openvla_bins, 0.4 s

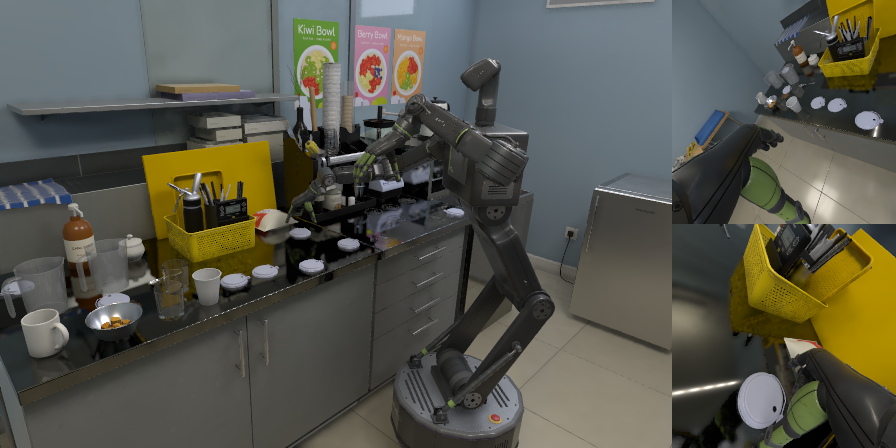R -150 -13 1973, -3 91 42, -100 -2 -4, 71, tips 15 -12 123, 15 106 124, 6 43 74, -10 40 66, -21 39 59. L 119 -130 1320, -2 94 34, 99 -3 12, 96, tips 15 12 123, 21 -106 124, 4 -106 125, -13 -107 122, -28 -104 102. Base. Camera 707, 2 -94 -33

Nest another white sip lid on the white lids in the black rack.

126 154 136 128 123 126 190 128 128 128 128 128 128 128 128 128 128 128 128 128 128 128 128 128 128 128 128 128 255 128 128 128 128 128 128 128 128 128 128 128 128 128 128 128 128 128 128
